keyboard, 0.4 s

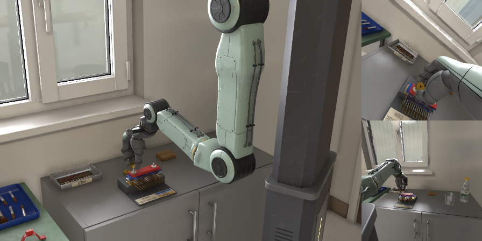R -153 733 1454, 0 100 0, -57 0 82, 20, tips 20 36 148, 31 75 150, 8 75 150, -14 52 68. Base. Camera 1653, 1 36 93, 100 -2 0

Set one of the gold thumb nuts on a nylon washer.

> a1 f7 w1 x15
